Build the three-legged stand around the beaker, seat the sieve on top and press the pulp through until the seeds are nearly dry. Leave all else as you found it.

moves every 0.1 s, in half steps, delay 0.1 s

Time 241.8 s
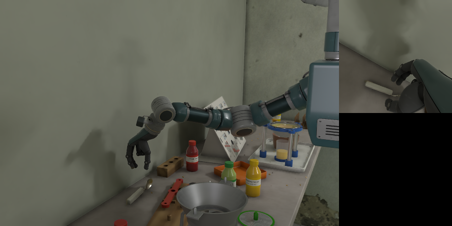C512 R472604527505599490417510555038t515521625i524573625m506574626r490540566l479540560e565572550

hold
hold
hold
hold
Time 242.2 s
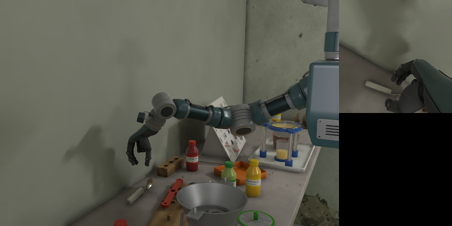C512 R472603527506599490417510555038t515521625i524573625m506574626r490540566l479540560e565572550

hold
R502518494504496501500t500506500i500496501m500494500
R505540491506492502500t500511500i500491501m500488500
R509562489507490504500t500506500i500494500m500494499
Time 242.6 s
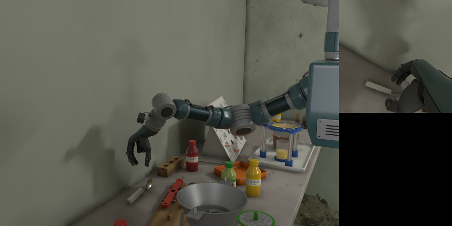C512 R472604526506599491416510554036t515522625i524572625m506572626r490540566l479540560e565572550

R510576488509488508500t501510498i500495499m500495498r500500499l500500499
R510582488509486508500t500501500i500496500m500497500r499500500l500499500
R509580489508486507500t500504499i500497500m500498500r499500500e523528498
R507568492506492505500t501513496i499492498m500493498r500500498l501500498e514520496
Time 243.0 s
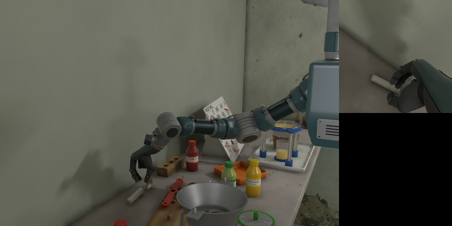C512 R473620524502600497411503546017t516532624i524564625m506563625r490540566l478539559e571580550

R503554497t500501500i500498500m500499500r501500500l501500500
R496534499t500507498i499495498m500496498r501500499l501500499
R490518502500500500500t499493502i501502501m500502501r500500501l500500501
R489506504
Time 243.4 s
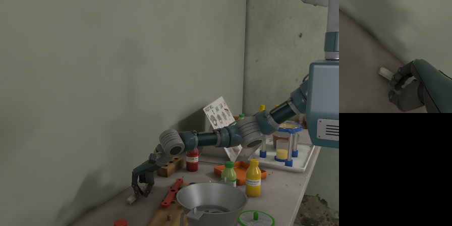C512 R473632524500600500410500543005t516538622i523558624m506559624r490540565l479539559e572583548

R488502505m500504502
R486502507
R488502505m501504502
R489500504
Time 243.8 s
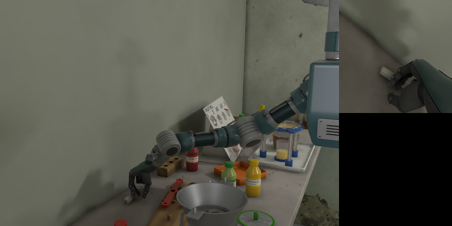C512 R471632525500600500410500543013t515533624i524561625m506560624r490540566l479539560e571582547

R492494503
R501478498
R512454492
R516428490m499499500
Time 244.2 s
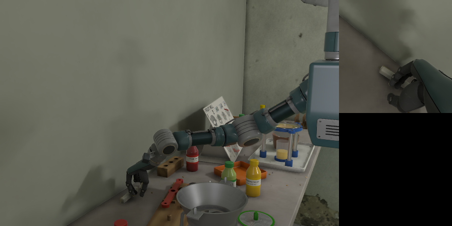C512 R469631526500600500410500543015t515532624i524561625m507563626r490540566l479539560e570581547

R516412490m499499499e493474523
R515406492
R513410490
R509426492
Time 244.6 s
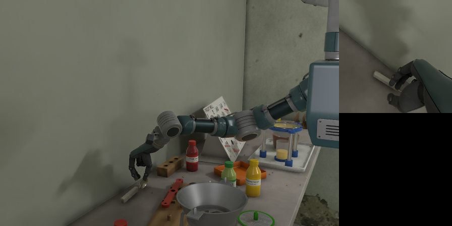C512 R473611525499600500410500543014t515532624i524561625m506562625r490540566l479539560e569575552

R508448494
R505474497
hold
hold
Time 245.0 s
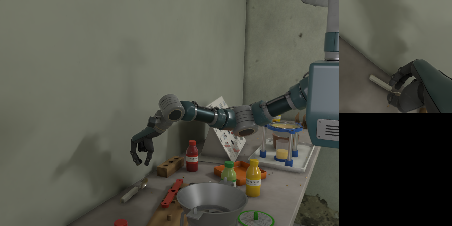C512 R474601524500600500410500543014t515532624i524561625m506562625r490540566l479539560e568573553

hold
hold
hold
hold
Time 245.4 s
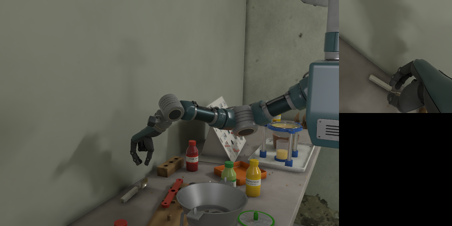C512 R474601524500600500410500543014t515532624i524561625m506562625r490540566l479539560e568573553

hold
hold
hold
hold
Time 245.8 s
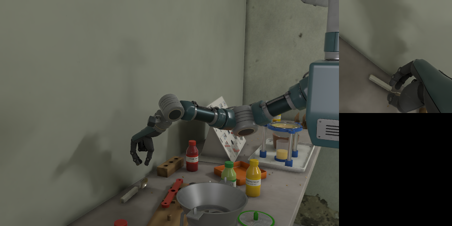C512 R474601524500600500410500543014t515532624i524561625m506562625r490540566l479539560e568573553

hold
hold
hold
hold
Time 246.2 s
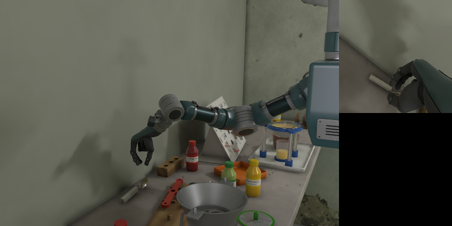C512 R474601524500600500410500543014t515532624i524561625m506562625r490540566l479539560e568573553

hold
hold
hold
hold
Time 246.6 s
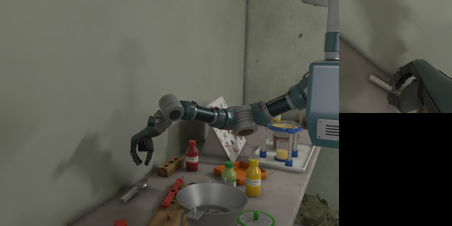C512 R474601524500600500410500543014t515532624i524561625m506562625r490540566l479539560e568573553

hold
hold
hold
hold
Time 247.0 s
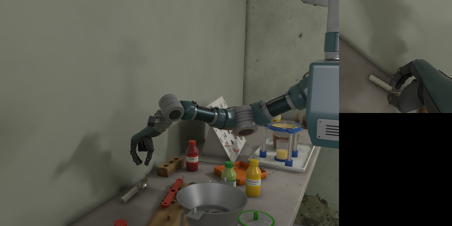C512 R474601524500600500410500543014t515532624i524561625m506562625r490540566l479539560e568573553

hold
hold
hold
hold
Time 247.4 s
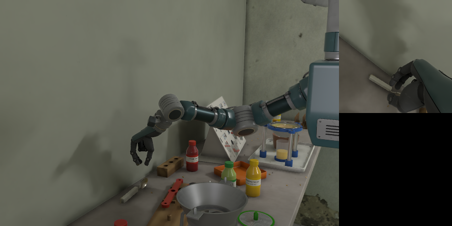C512 R474601524500600500410500543014t515532624i524561625m506562625r490540566l479539560e568573553

hold
hold
hold
hold
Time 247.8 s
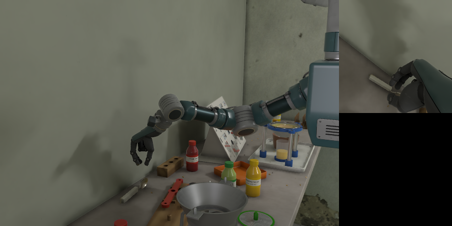C512 R474601524500600500410500543014t515532624i524561625m506562625r490540566l479539560e568573553

hold
hold
hold
hold
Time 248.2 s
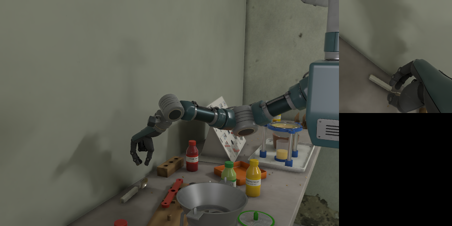C512 R474601524500600500410500543014t515532624i524561625m506562625r490540566l479539560e568573553

R493512499502500501500t500497500i500504500m500503500
R483530504503500505500t500493500i500508500m500507500
R474548509503500508500
R467558511505502510500
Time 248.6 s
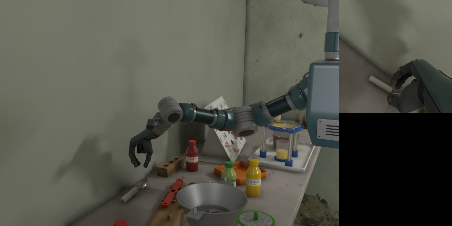C512 R472605525498600501410498543020t515529624i524564625m506565625r490540566l479539560e568574552

R464566511505502510500e496512480
R464568511506502511500e494510479
R468566512504502511500
R474562509503500508500
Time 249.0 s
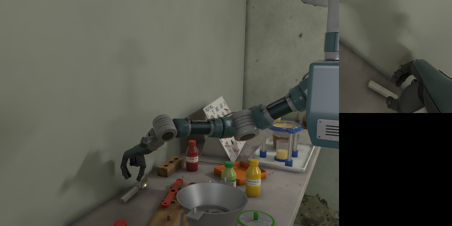C512 R464618528492600505411491544028t515525624i524569625m506569625r490540566l479539560e567577548

R482556506503500505500
R492546501
R497536500
R500528500
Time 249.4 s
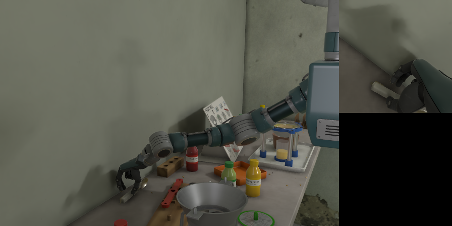C512 R459632530488599506411487544028t515525624i524569625m506569625r490540566l479539560e567580543

R501514498
hold
hold
hold
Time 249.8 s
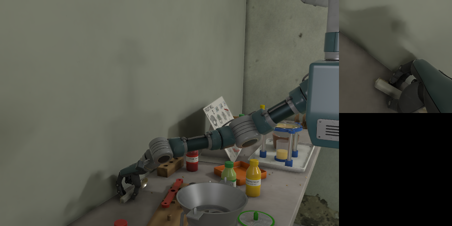C512 R459635530488599506411486544028t515525624i524569625m506569625r490540566l479539560e567581542

Rt500504500i500495500m500496500
hold
Ri500494500m500496500
Rt500503500i500494500m500496500
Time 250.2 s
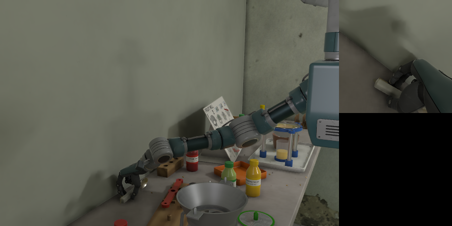C512 R459635530488599506411486544023t515528624i524565626m506566625r490540566l479539560e567581542

R500500497t500503500i500494500m500496500
Ri500494499m500496500
Rt500498500i500498499m500495500
hold
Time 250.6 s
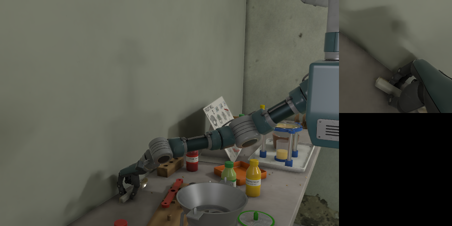C512 R459635530488599506411486544015t515530624i524559626m506561625r490540566l479539560e567581542

Rt500499500i499500500m500495500
Ri499501500m500498500
Rt501506499i499499500m500499499
Rt501512498i499496499m500497498r500500498l500500497
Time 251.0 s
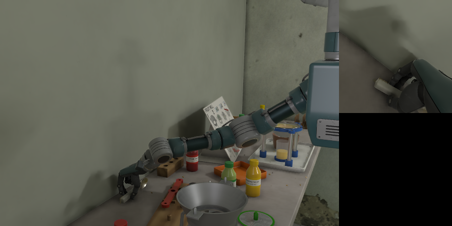C512 R459635530488599506411486544015t515528624i523559625m506557626r490540566l479539560e567581542

Rt501515496i499494498m500494497r500500497l501500497
Ri499494498r500500497
Rt501513496i499492497m500492496r500500497l501501497
Ri499492498r500500497
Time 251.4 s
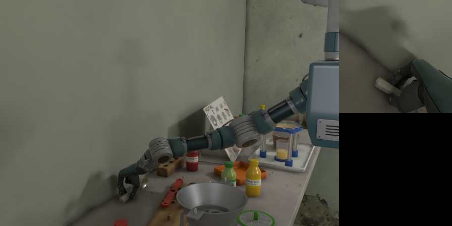C512 R459635530488599506411486544012t515532624i523558625m506558625r490540563l479539557e567581542

Rm499492497l500500498
Ri499493498r500500497l500500498
hold
hold
